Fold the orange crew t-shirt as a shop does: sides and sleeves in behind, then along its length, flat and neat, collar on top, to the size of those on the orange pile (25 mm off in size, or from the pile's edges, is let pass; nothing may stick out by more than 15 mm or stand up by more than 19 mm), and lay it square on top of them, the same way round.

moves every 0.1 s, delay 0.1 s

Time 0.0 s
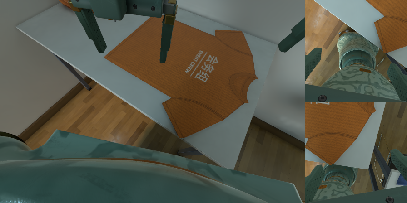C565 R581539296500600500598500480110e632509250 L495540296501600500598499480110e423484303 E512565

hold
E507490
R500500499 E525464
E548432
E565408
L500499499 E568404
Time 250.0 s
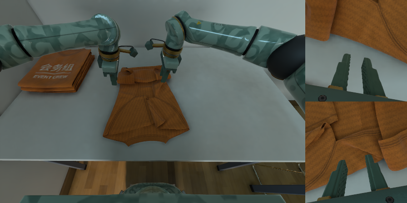C555 R516595349483598502491497600031e584537306 L462593342489599502509503400016e410533299 E500554

R502503459 L498499457499500495496
R501502459498500500500 L498499456499501495500
R501503460 L499499457499501495497
R502503460498499500500 L498500457499500494500
R502503459 L498499457499500494500
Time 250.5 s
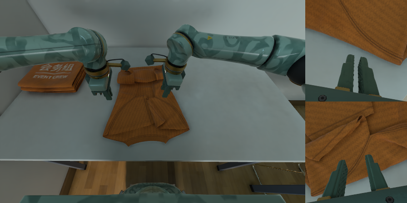C555 R517597328483598500491498600031e594538303 L461593320498600502508502400009e396533290 E500554

R502502459 L498499457499500495500
R501503459 L498499457499500495491
R501503460498500500500 L498500457499500495500
R501503463 L499500459498501495500
R501501476 L499499473
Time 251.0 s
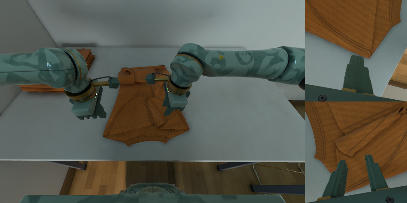C555 R517598308482598499491499600031e599541301 L460593299507600502508501400000e386534281 E500554

R501500490 L500499489499500499500
hold
hold
R499504501500493499500
R497509501500486499500
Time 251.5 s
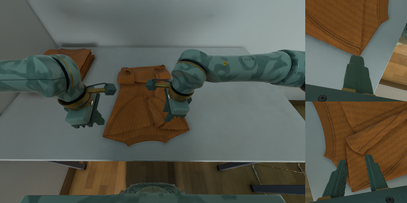C555 R517599306483599498487500599031e599541301 L460593296508600501508500400000e385534280 E500554

R497511502500483499500
R497511502500483499500
R497510501501483499500
R497510502501483500500
R497510502500483500500
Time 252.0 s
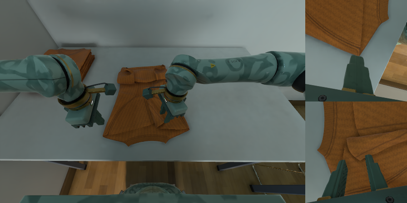C555 R516605307486599494457500590031e595542302 L460593296508600501508500400000e385534280 E500554

R497511502500484499503 L500500500
R497511502501484499500
R497510502501484499500
R499509501500490500500
R500509499500496500500
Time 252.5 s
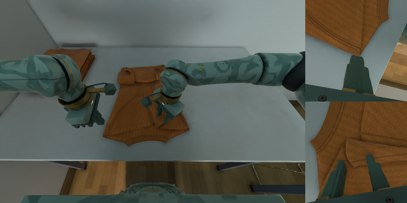C555 R514610308490599490435501576034e591543304 L460593296508600501508500400000e385534280 E500554

R500509499
R500508500
R500509500
R500508499
R500505499
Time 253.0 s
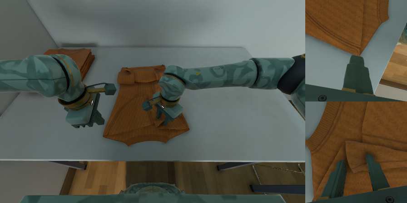C555 R514615308490599490435500576034e590546303 L460593296508600501508500400000e385534280 E500554

R500501500500500500497
R500500500500500500509
hold
hold
hold
R500500499500500500490
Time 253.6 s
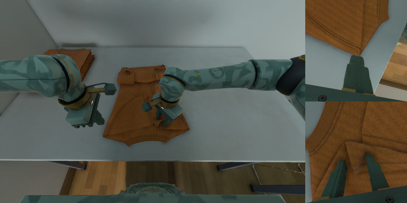C555 R514616308490599490435500576033e590546303 L460593296508600501508500400000e385534280 E500554

hold
R500500500500500500497
R500499500
hold
R501499499500500500491
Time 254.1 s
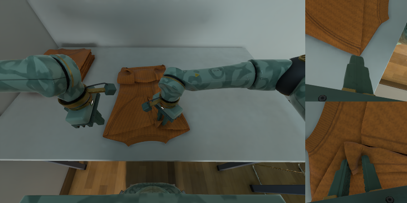C555 R514616308490599490435500576020e590546303 L460593296508600501508500400000e385534280 E500554

hold
hold
R500500500500500500495
R500500500500500500495
hold
